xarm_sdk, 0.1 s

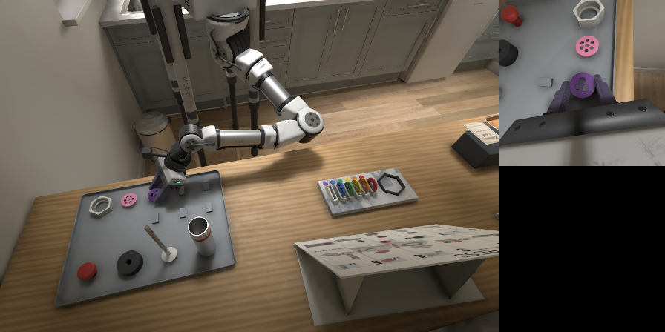R 491 -388 903, 3 -69 -73, -100 -4 -1, 45. Base. Camera 979 -298 1533, -56 27 -78, 45 89 -1
arm.set_servo_cartesian([491.0, -388.4, 902.7, -179.4, -43.3, -88.1])
arm.set_gripper_position(351)
base.move(0.0, 0.0, 0.0)

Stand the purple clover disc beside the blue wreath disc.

arm.set_servo_cartesian([498.4, -374.8, 926.9, -178.9, -40.2, -89.2])
arm.set_gripper_position(274)
